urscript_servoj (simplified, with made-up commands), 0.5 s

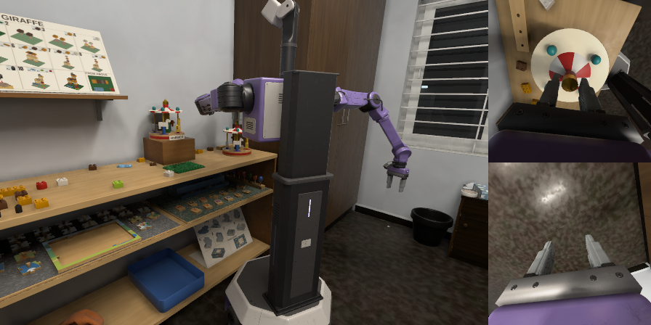R joints 143 84 -74 67 50 -41 -25, -15 -729 652, 0 0 -100, 100 7 0, 60. L joints 81 8 115 71 -54 -139 -134, 555 8 979, 0 0 -100, -91 -42 0, 38. Torso joints 706. Base. Camera -896 618 1120, 88 -40 -24, -41 -91 3
right: servoj([2.4930, 1.4577, -1.2919, 1.1619, 0.8677, -0.7157, -0.4396])
right: rq_move(92)
left: servoj([1.4114, 0.1474, 2.0073, 1.2348, -0.9357, -2.4347, -2.3372])
left: rq_move(151)
set_torso([0.706])
set_base([0.000, 0.000, 0.0000])

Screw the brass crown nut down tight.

right: servoj([2.4930, 1.4606, -1.2900, 1.1594, 0.8645, -0.7145, -0.4381])
left: servoj([1.5395, 0.1961, 1.8026, 1.2426, -0.8873, -2.2203, -1.4739])
set_base([0.000, 0.000, -0.0001])
